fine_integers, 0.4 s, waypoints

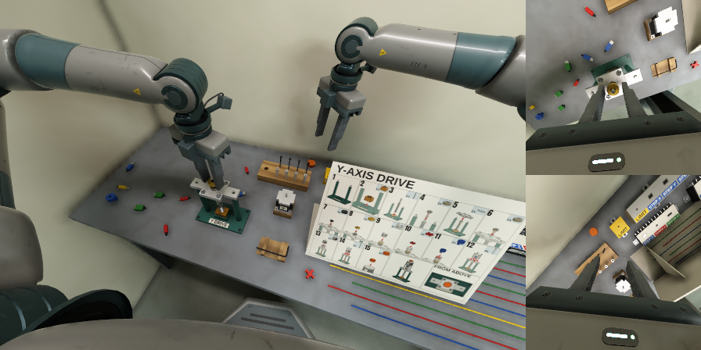R 625 -108 1006, 0 0 -100, -87 -50 0, 61. L 436 197 979, 0 0 -100, -39 -92 0, 39. Base. Head 9 50. Camera 132 12 1397, 63 10 -77, 15 -99 0
62512,-10793,100603,27190,-15716,13,6059,43564,19678,97943,-30794,6201,31,3916,0,0,0,1513,8721

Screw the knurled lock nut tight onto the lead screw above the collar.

62524,-10780,100629,27192,-15720,8,6059,43580,19637,97962,-29899,-9658,50,3916,4,4,-1,1513,8697
